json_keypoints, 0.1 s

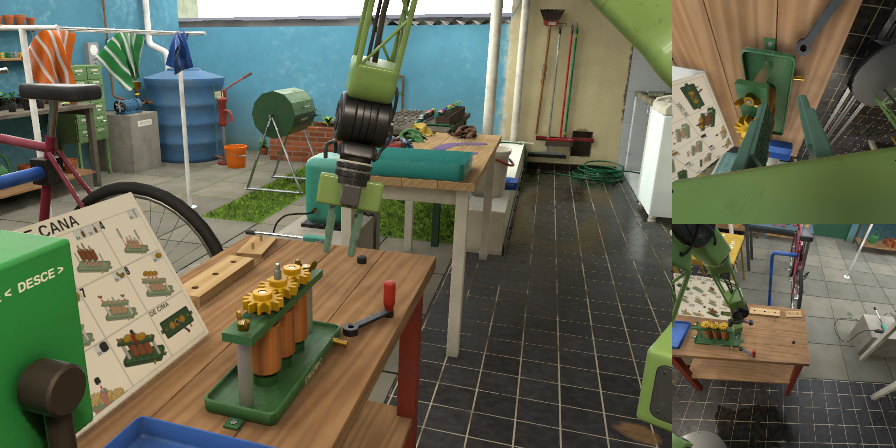R 732 62 167, 1 24 -97, -71 -68 -18, 33. Base. Camera 59 793 524, 65 -70 -29, -73 -68 0
{"arm": {"points": [730.6, 32.8, 283.5, 751.2, 79.7, 171.7, 713.4, 43.5, 162.2]}, "base": [0.0, 0.0, 0.000]}

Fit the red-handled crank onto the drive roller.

{"arm": {"points": [728.3, 11.3, 272.7, 753.9, 57.5, 161.7, 706.7, 34.1, 153.8]}}
